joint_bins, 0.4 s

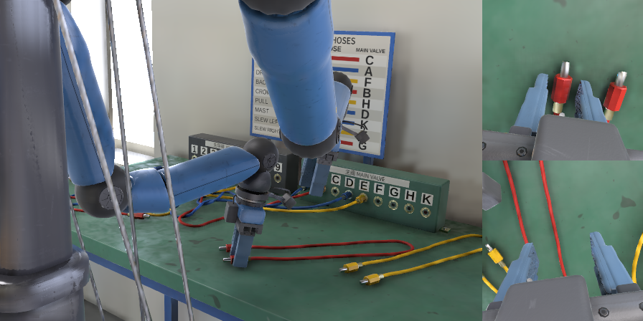R joints -21 45 58 10 -107 -116, 609 26 141, -14 12 -98, 65 76 0, 60. L joints -23 7 95 -4 -111 160, 421 85 15, -12 12 -99, 67 74 1, 34. Torso joints 747. Base. Camera -414 -546 495, 77 58 -25, 61 -79 2

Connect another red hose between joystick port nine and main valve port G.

128 128 128 128 128 128 163 128 128 128 128 128 128 0 128 128 128 128
